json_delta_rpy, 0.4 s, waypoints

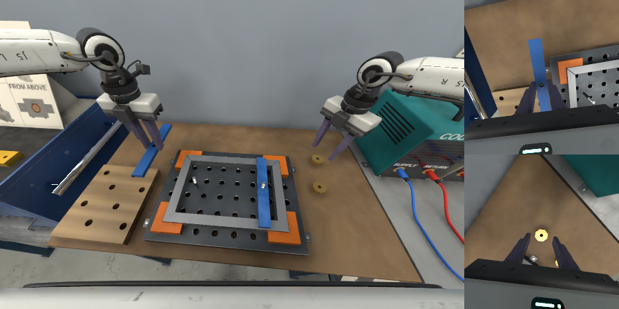R 502 -316 920, 1 0 -100, -87 -49 0, 59. L 485 249 961, 0 1 -100, -11 -99 -1, 30. Base. Head 0 50. Camera 147 0 1316, 64 0 -77, 0 -100 0

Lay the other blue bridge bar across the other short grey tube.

{"right": {"position": {"x": -0.2, "y": -0.1, "z": 0.4}, "rotation": {"roll": 0.0, "pitch": -0.1, "yaw": 0.0}}, "left": {"position": {"x": -101.2, "y": -134.6, "z": 12.8}, "rotation": {"roll": -0.4, "pitch": 0.1, "yaw": 1.6}, "grip": 0.15}}
